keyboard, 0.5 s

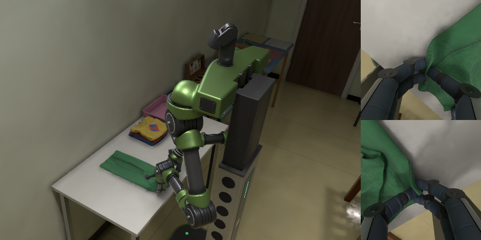R 57 1303 1392, -3 100 -1, 89 3 45, 0, tips 0 -13 143, 12 1 145, -12 -7 143. L -13 1302 1274, -1 100 4, -28 -4 96, 0, tips 0 17 144, 12 0 146, -12 1 144. Base. Camera 1328, 4 55 83, 100 -8 0

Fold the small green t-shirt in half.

R> a15 r54 w8 i1 e1 l2 L> a15 r53 w9 k2 l1
